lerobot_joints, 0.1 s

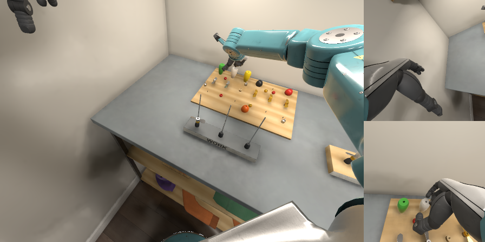R joints 101 37 -114 53 59 -62 119, 705 -462 915, 37 4 -93, 18 -98 3, 32, tips 16 14 109, 16 79 109, 7 44 74. L joints 120 19 -63 93 71 -115 58, 500 92 1245, 3 14 -99, -100 6 -2, 96, tips 15 12 123, 21 -106 124, 4 -106 125. Torso joints 269. Base. Head -19 50. Camera 156 -25 1319, 60 -21 -77, -33 -95 0
{"right_j1.pos": 100.8, "right_j2.pos": 37.4, "right_j3.pos": -114.3, "right_j4.pos": 53.1, "right_j5.pos": 59.2, "right_j6.pos": -61.6, "right_j7.pos": 118.7, "right_grip.pos": 34, "right_thumb_x.pos": 15.7, "right_thumb_y.pos": 14.0, "right_thumb_z.pos": 109.0, "right_index_x.pos": 15.5, "right_index_y.pos": 79.1, "right_index_z.pos": 109.5, "right_middle_x.pos": 6.6, "right_middle_y.pos": 43.8, "right_middle_z.pos": 73.6, "left_j1.pos": 119.8, "left_j2.pos": 19.1, "left_j3.pos": -62.7, "left_j4.pos": 92.7, "left_j5.pos": 70.7, "left_j6.pos": -115.0, "left_j7.pos": 58.0, "left_grip.pos": 100, "left_thumb_x.pos": 15.2, "left_thumb_y.pos": 12.0, "left_thumb_z.pos": 123.1, "left_index_x.pos": 21.2, "left_index_y.pos": -105.7, "left_index_z.pos": 124.2, "left_middle_x.pos": 4.1, "left_middle_y.pos": -106.2, "left_middle_z.pos": 125.3, "t1.pos": 269.5, "forward.pos": 0.0, "left.pos": 0.0, "turn_left.pos": 0.0, "pan.pos": -19.1, "tilt.pos": 50.4}

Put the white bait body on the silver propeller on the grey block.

{"right_j1.pos": 98.9, "right_j2.pos": 38.3, "right_j3.pos": -113.8, "right_j4.pos": 50.9, "right_j5.pos": 58.9, "right_j6.pos": -59.1, "right_j7.pos": 117.3, "right_grip.pos": 27, "right_thumb_x.pos": 16.6, "right_thumb_y.pos": 18.9, "right_thumb_z.pos": 106.1, "right_index_x.pos": 16.5, "right_index_y.pos": 75.3, "right_index_z.pos": 107.5, "right_middle_x.pos": 6.6, "right_middle_y.pos": 43.8, "right_middle_z.pos": 73.7, "left_j1.pos": 119.8, "left_j2.pos": 19.2, "left_j3.pos": -62.7, "left_j4.pos": 92.7, "left_j5.pos": 70.7, "left_j6.pos": -115.0, "left_j7.pos": 58.0, "left_grip.pos": 100, "left_thumb_x.pos": 15.2, "left_thumb_y.pos": 12.0, "left_thumb_z.pos": 123.1, "left_index_x.pos": 21.2, "left_index_y.pos": -105.7, "left_index_z.pos": 124.2, "left_middle_x.pos": 4.1, "left_middle_y.pos": -106.2, "left_middle_z.pos": 125.3, "t1.pos": 269.5, "forward.pos": -0.1, "left.pos": 0.0, "turn_left.pos": 0.0, "pan.pos": -18.9, "tilt.pos": 50.4}
